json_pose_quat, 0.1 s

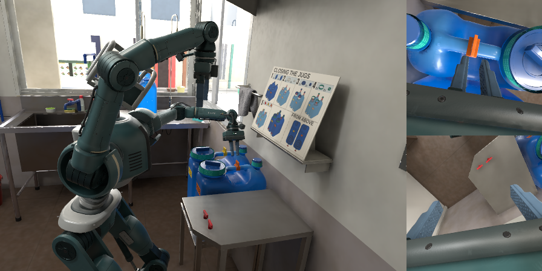R 352 -24 1316, 0 0 -100, 0 100 0, 110. L 482 449 948, 18 -43 -88, -92 -39 0, 19. Base. Camera 467 -880 1482, -12 94 -32, 99 14 6
{"right": {"position": [0.352, -0.024, 1.316], "rotation": [0.000, 0.000, 1.000, 0.001], "gripper": 0.110}, "left": {"position": [0.482, 0.449, 0.948], "rotation": [0.134, 0.809, -0.536, 0.201], "gripper": 0.019}, "base": [0.000, 0.000, 0.000]}

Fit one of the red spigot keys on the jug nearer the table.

{"left": {"position": [0.458, 0.442, 0.960], "rotation": [0.134, 0.809, -0.536, 0.200]}}
